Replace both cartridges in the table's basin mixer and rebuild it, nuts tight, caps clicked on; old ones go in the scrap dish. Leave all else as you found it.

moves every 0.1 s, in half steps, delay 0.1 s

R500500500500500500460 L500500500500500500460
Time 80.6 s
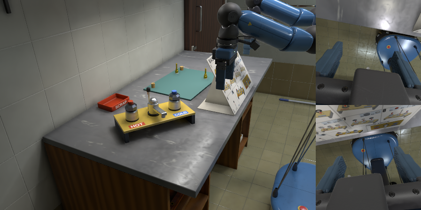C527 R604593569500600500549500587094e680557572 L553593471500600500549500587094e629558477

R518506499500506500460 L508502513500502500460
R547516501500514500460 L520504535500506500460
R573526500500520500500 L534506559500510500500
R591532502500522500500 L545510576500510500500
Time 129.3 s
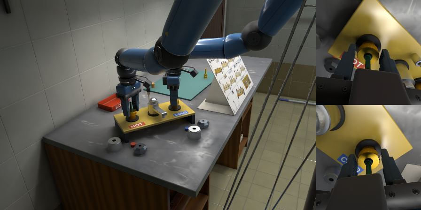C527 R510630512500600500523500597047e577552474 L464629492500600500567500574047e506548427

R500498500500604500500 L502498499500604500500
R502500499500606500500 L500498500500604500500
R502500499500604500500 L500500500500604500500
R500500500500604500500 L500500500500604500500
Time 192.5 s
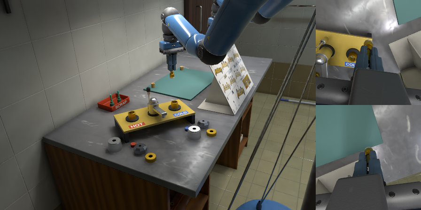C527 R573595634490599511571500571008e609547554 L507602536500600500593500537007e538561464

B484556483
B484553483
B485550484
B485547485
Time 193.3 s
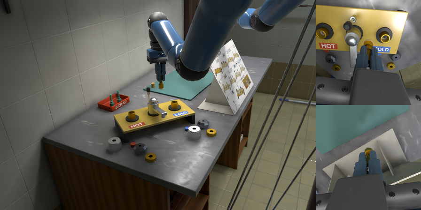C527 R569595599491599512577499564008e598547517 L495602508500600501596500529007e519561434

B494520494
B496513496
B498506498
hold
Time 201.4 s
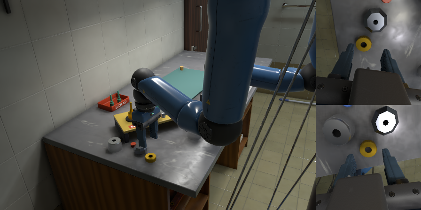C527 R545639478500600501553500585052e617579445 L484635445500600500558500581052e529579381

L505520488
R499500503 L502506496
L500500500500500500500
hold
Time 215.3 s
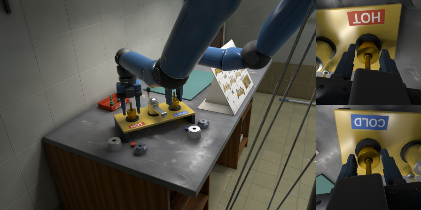C527 R510629512500600500426500433048e577567469 L464629492500600500403500475047e505562424

hold
R500498500500500500500 L500500500500500500500
hold
R499500498500500500460 L500500500500500500460
R499500498500500500460 L502498499500500500460
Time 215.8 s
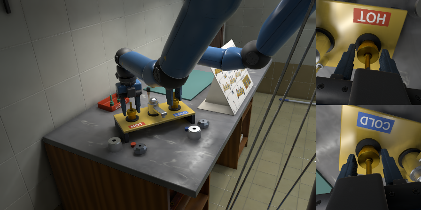C527 R510629512500600500432500427048e577567470 L464629492500600500406500466047e504561424

R502500499500500500460 L502498499500500500460
L500500500500500500461
hold
R500498500500500500490
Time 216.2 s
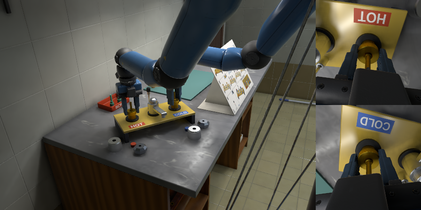C527 R510629512500600500432500427039e577567469 L464629492500600500406500466038e504561424

R500498500500508500490 L500500500500508500500
R500498500500544500490 L500500500500544500500
R500498500500582500500 L500500500500582500500
R500498500500600500500 L500500500500600500500
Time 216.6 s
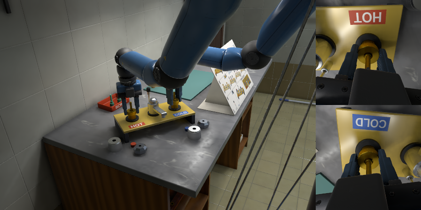C527 R510629512500600499412500452038e577567469 L464629492500600500400500497038e505561424

R500498500500604500500 L500500500500604500500
R500500500500604500500 L500500500500604500500
R500500500500604500500 L499500498500604500500
R500500500500604500500 L499500498500606500500
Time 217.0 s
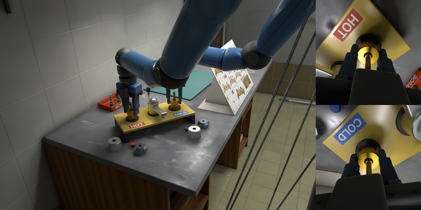C527 R510629512500600500402500518038e577567469 L464629492500600500421500561038e505562424

R500500500500606500500 L500500500500606500500
R500498500500606500500 L500500500500604500500
R500498500500604500500 L500500500499604498500
R500498500500604500500 L498500501499604498500
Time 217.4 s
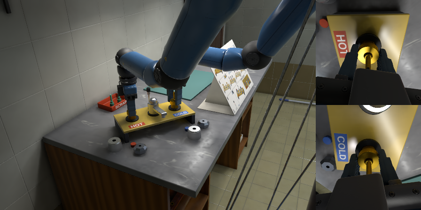C527 R510629512500600500444500583038e577567469 L465629492500600500488500599038e505562423

R500498500500604500500 L498500501500604500500
R500498500500604500500 L498500501500604500500
R500498500500604500500 L498500501500604500500
R500498500498604501500 L498500501500604500500
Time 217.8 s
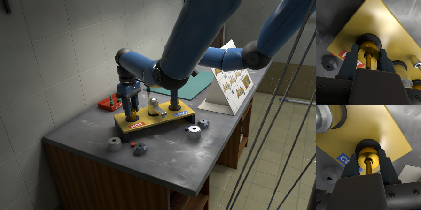C527 R510629512500600500519500598038e577567469 L465629492500600500562500578038e505562423

R500498500498604501500 L498500501500604500500
R500498500498604501500 L498500501500604500500
R500498500498606501500 L498500501500606500500
R500498500498604501500 L499500503500604500500
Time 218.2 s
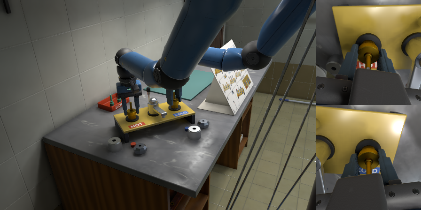C527 R510630512500600500588500547038e577567469 L464629492500600500600500501038e505562423

R500498500498604501500 L499500503500604500500
R500498500498604501500 L501500502500604500500
R500498500498604501500 L501500502500604500500
R500500500498604501500 L501500502500604500500
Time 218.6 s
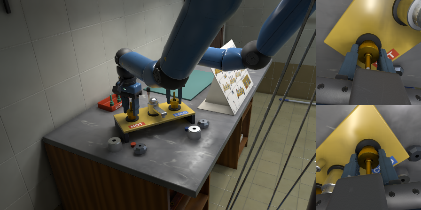C527 R510630512500600500598500480038e577567469 L464629492500600500578500438038e505562423

R500500500500604500500 L501500502500604500500
R500500500500604500500 L501500502500606500500
R500500500501604502500 L501500502500606500500
R500498500500606500500 L501500502500604500500
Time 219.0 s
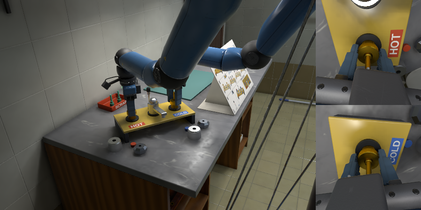C527 R510630512500600500547500411038e577567469 L464629492500600500500500400038e505562424

R500498500500606500500 L500500500500604500500
R500498500501604502500 L500500500500604500500
R500498500500596500500 L502500499500598500500
R500498500500560500500 L502500499500560500500
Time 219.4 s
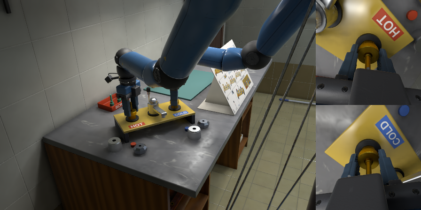C527 R510630512500600500472500404038e577567469 L464629492500600500431500428038e505562423

R500498500500522500500 L502500499500522500500
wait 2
R500498500500500500510 L500500500500500500510
R500498500500500500509 L500500500500500500508
hold
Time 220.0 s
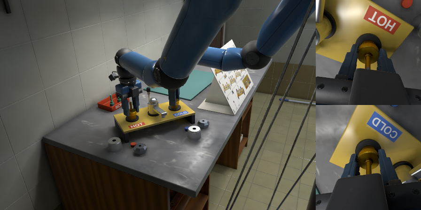C527 R510630512500600500462500407038e577567469 L464629492500600500424500435038e505561424

hold
hold
hold
R502500499500492500500 L502498499500492500500
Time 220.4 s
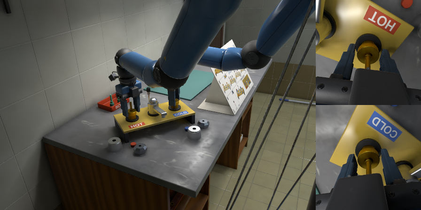C527 R510629512500600500462500407047e577567470 L464630492500600500424500435048e505561424

R502500499500456500500 L502498499500456500500
R500500500500418500500 L500500500500418500500
R500500500501400502500 L500500500500400500500
R500500500501396502500 L500498500500396500500
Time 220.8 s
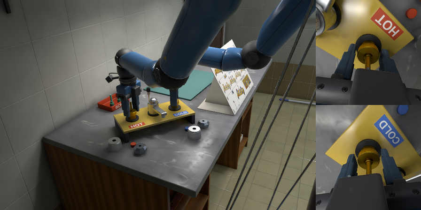C527 R510630512500600500503500400047e577567469 L464630492500600500457500410046e505562424

R500500500500394500500 L500498500500394500500
R500498500500394500500 L500500500500394500500
R502498499500396500500 L500500500500396500500
R502500499500396500500 L500498500500396500500
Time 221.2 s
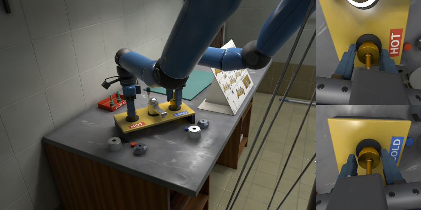C527 R510629512500600500574500433047e577567469 L464630492500600500535500406046e505562423

R500500500500396500500 L500498500498396501500
R500500500500396500500 L502500499498396501500
R500500500500396500500 L502500499500396500500
R500500500500396500500 L500500500500396500500
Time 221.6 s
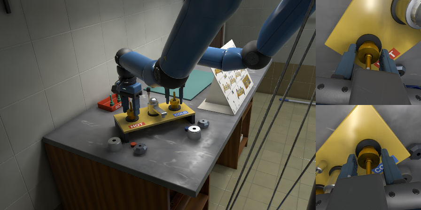C527 R510630512500600500600500495047e577567469 L464629492500600500586500450046e505561424

R500498500500396500500 L500498500500396500500
R500498500500396500500 L500498500501396502500
R500498500501396502500 L501500497500396500500
R502500499501396502500 L500500500500396500500
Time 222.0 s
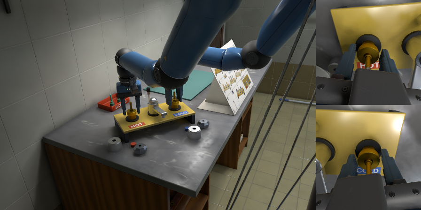C527 R510630512500600500567500574047e577567469 L464629492500600500594500535046e505562423

R502500499500396500500 L500498500500396500500
R500500500502396499500 L500498500500396500500
R500500500502396499500 L500500500500396500500
R499500498500396500500 L500500500500396500500
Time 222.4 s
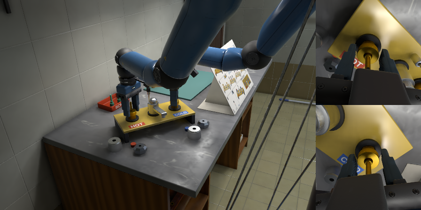C527 R510630512500600500505500600047e577567469 L464629492500600500550500587046e505561424

R499498498500396500500 L500500500501396502500
R500498500500396500500 L500500500501396502500
R502500499500396500500 L502500499500394500500
R500500500500396500500 L502498499500396500500
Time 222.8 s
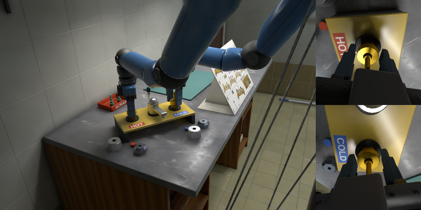C527 R510630512500600500432500574047e577567469 L464630492500600500474500596046e505562424

R500500500500394500500 L500498500500396500500
R500498500500396500500 L500500500500396500500
R500498500500396500500 L500500500500396500500
R500498500501396502500 L500500500501396502500
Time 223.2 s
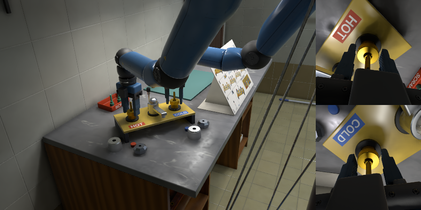C527 R510630512500600500400500504047e577567469 L464629492500600500413500549046e505561424

R502500499501396502500 L500498500501396502500
R502500499500402500500 L502498499500402500500
R500500500500440500500 L502498499500440500500
R500500500500480500500 L500500500500478500500
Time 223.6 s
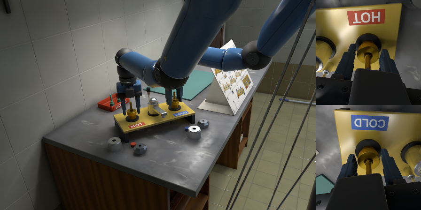C527 R510630512500600500429500429047e577567469 L464629492500600500405500469046e505562424

hold
R500498500500500500500
hold
R500498500500500500460 L500498500500502500460
R500500500500500500460 L500500500500502500460
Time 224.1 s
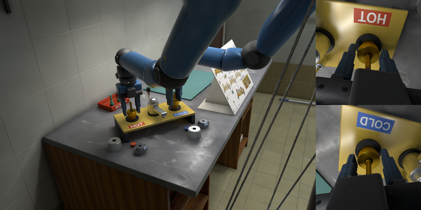C527 R510630512500600500432500426047e577567469 L464629492500600500406500465046e505561424

R500500500500500500460 L499500498500500500460
R500500500500500500460
R500500500500500500490 L502498499500500500490
R500500500500500500490 L502498499500500500490
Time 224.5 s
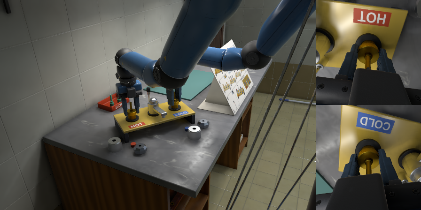C527 R510630512500600500432500426039e577567469 L464629492500600500406500466038e505561424

R500500500500508500490 L502498499500508500490
R500500500500544500500 L502498499500544500500
R500500500500582500500 L500500500500582500500
R500500500500602500500 L500500500500600500500
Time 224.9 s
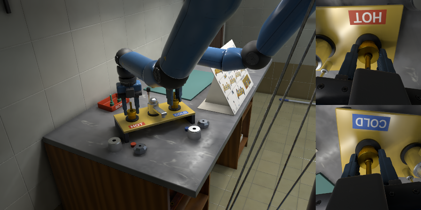C527 R510630512500600500412500452039e577567469 L464629492500600500400500497038e505561424

R500500500500604500500 L499500498500604500500
R500500500500604500500 L499500498500604500500
R500500500500604500500 L499500498500604500500
R500500500500604500500 L499500498500604500500
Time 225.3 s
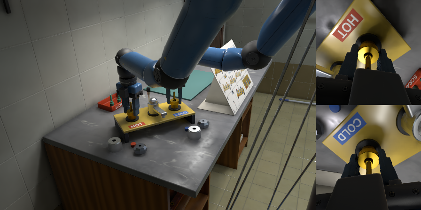C527 R510630512500600500402500519039e577567469 L465630492500600500421500561038e505562424

R500500500500604500500 L499500498500606500500
R500500500500604500500 L499500498499606498500
R500500500500606500500 L498498501499604498500
R500500500500606500500 L498498501500604500500
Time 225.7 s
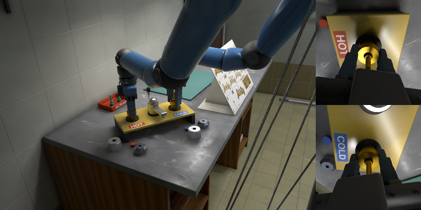C527 R510630512500600500453500588039e577567469 L465630492500600500498500600038e505562423

R500500500500604500500 L498498501500604500500
R500500500500604500500 L498498501500604500500
R500500500498604501500 L498498501500604500500
R500500500498604501500 L498500501500604500500
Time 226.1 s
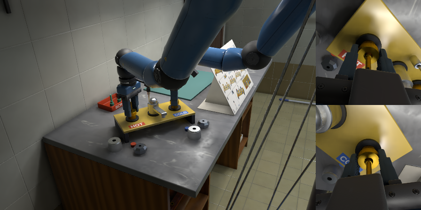C527 R510630512500600500529500596039e577567469 L465630492500600500569500572038e505562423

R500500500498604501500 L498500501500604500500
R500500500498604501500 L498500501500606500500
R500500500498604501500 L498500501500606500500
R500500500498606501500 L499500503500604500500
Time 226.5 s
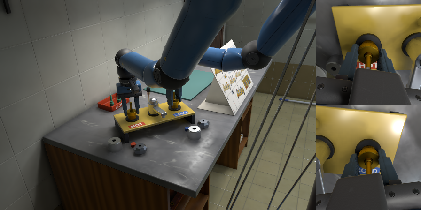C527 R510630512500600500583500556039e577567469 L464630492500600500599500511038e505562423

R500500500500606500500 L499500503500604500500
R500500500500604500500 L501500502500604500500
R500500500500604500500 L501500502500604500500
R500500500500604500500 L501500502500604500500
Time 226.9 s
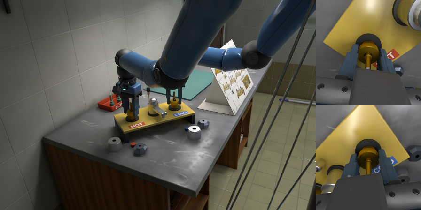C527 R510630512500600500598500480039e577567469 L464630492500600500578500438038e505562423

R500500500500604500500 L501500502500606500500
R500500500500604500500 L501500502500606500500
R500500500500604500500 L501500502500604500500
R500500500500604500500 L501500502500604500500
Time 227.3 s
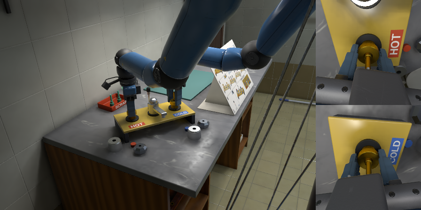C527 R510630512500600500555500416039e577567469 L464630492500600500510500401038e505562423

R500500500500604500500 L503498501500604500500
R500500500500606500500 L502498499500604500500
R500500500500598500500 L502498499500598500500
R500500500500560500500 L502498499500562500500
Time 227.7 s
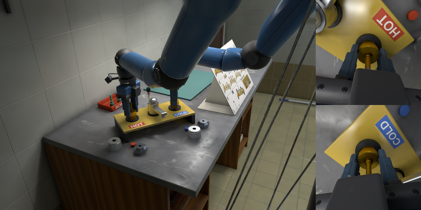C527 R510630512500600500479500402039e577567469 L464630492500600500437500422038e505562423

R500500500500522500500
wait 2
R500500500500500500510 L502498499500500500510
R500500500500500500508 L502498499500500500509
hold
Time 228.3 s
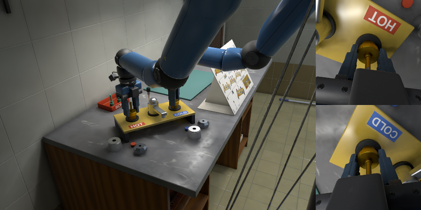C527 R510630512500600500462500407039e577567469 L464630492500600500424500435038e505562424

hold
hold
R502498499
R502498499500492500500 L500500500500492500500
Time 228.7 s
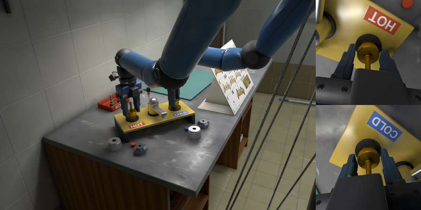C527 R509630512500600500462500407047e577567469 L464630492500600500424500435047e505562423

R500500500500456500500 L500500500500454500500
R500500500500416500500 L500500500500416500500
R500498500500400500500 L500500500500398500500
R502498499501396502500 L500500500500394500500
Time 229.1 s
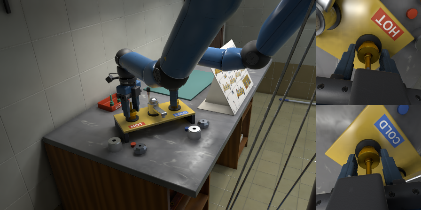C527 R510630512500600500494500400047e577567469 L464630492500600500449500414047e505562424

R500500500501396502500 L500498500500394500500
R500500500500396500500 L500498500500394500500
R500500500500396500500 L500498500500394500500
R502500499500396500500 L500500500500394500500
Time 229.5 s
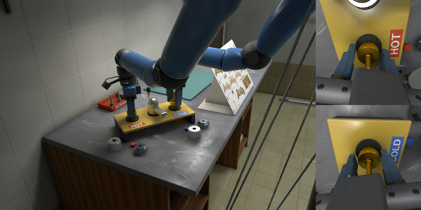C527 R510630512500600500566500425047e577567469 L464630492500600500527500404047e505562424

R502500499500396500500 L500500500500394500500
R500498500500396500500 L502500499500394500500
R500498500500396500500 L502500499500394500500
R500500500500396500500 L500500500500394500500
